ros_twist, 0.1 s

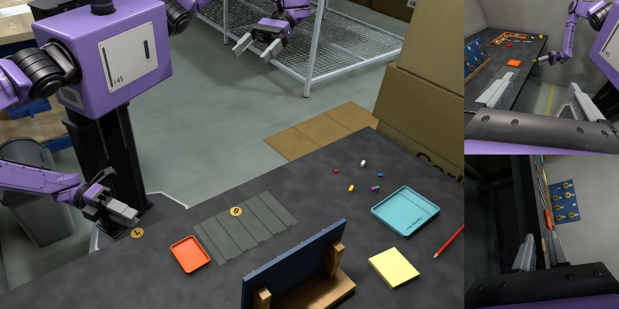R 380 -295 856, 98 16 -9, 10 -3 99, 24. L 440 143 1139, -14 -92 -37, -97 21 -14, 94. Camera 904 -635 1554, -42 63 -65, 83 56 1

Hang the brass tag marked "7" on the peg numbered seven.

right_twist: {linear: {x: 0.000, y: 0.000, z: 0.000}, angular: {x: 0.00, y: 0.00, z: 0.00}}
right_gripper: {position: 0.024}
left_twist: {linear: {x: 0.000, y: 0.000, z: 0.000}, angular: {x: 0.00, y: 0.00, z: 0.00}}
left_gripper: {position: 0.094}
